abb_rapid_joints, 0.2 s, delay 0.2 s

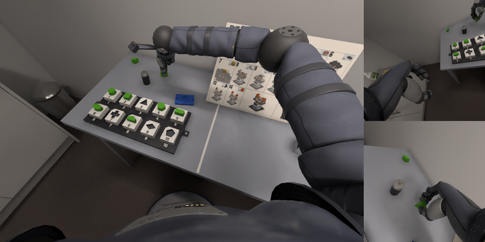R joints 92 13 -100 74 59 -66 71, 673 -15 78, 1 0 -100, 100 -2 1, 12, tips 16 34 124, 24 63 125, 5 60 124, -10 40 59, -21 40 53. L joints 76 111 -40 120 104 -83 15, 339 460 307, 0 0 -100, -100 0 0, 37, tips 15 -21 124, 24 -73 126, 6 -73 126, -10 -41 66, -21 -39 60. Torso joints 628. Base. Camera 119 -11 506, 54 -8 -84, -15 -99 0
T_ROB_R: MoveAbsJ [92.1,13.5,-99.9,73.6,59.3,-65.7,70.9], vmax, fine, tool0;
T_ROB_R: g_MoveTo 12.5;
T_ROB_R: Set_thumb [15.5,34.1,123.7];
T_ROB_R: Set_index [23.7,63.0,125.3];
T_ROB_R: Set_middle [5.4,60.3,124.5];
T_ROB_R: Set_ring [-9.5,39.8,58.8];
T_ROB_R: Set_little [-21.2,39.9,53.3];
T_ROB_L: MoveAbsJ [76.2,110.6,-40.5,119.6,104.2,-82.7,15.4], vmax, fine, tool0;
T_ROB_L: g_MoveTo 37.2;
T_ROB_L: Set_thumb [14.5,-20.9,124.1];
T_ROB_L: Set_index [23.8,-73.2,125.9];
T_ROB_L: Set_middle [5.6,-72.9,125.6];
T_ROB_L: Set_ring [-10.0,-40.6,66.2];
T_ROB_L: Set_little [-21.2,-39.0,59.6];
Set_torso [627.5];
Set_base [0.0,0.0,0.0];

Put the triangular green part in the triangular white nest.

T_ROB_R: MoveAbsJ [93.9,1.4,-100.1,81.8,59.4,-89.7,105.1], vmax, fine, tool0;
T_ROB_R: g_MoveTo 0.3;
T_ROB_R: Set_thumb [16.6,47.2,119.6];
T_ROB_R: Set_index [22.8,53.9,122.3];
T_ROB_R: Set_middle [6.4,55.2,122.5];
T_ROB_R: Set_ring [-10.0,41.1,56.6];
T_ROB_R: Set_little [-21.1,40.7,52.2];
T_ROB_L: MoveAbsJ [76.1,110.2,-39.7,119.2,104.3,-83.4,15.5], vmax, fine, tool0;
T_ROB_L: g_MoveTo 37.3;
T_ROB_L: Set_thumb [14.7,-20.1,124.1];
T_ROB_L: Set_ring [-10.0,-40.7,66.2];
T_ROB_L: Set_little [-21.0,-38.9,59.7];
Set_torso [624.5];
Set_base [0.3,0.0,0.0];
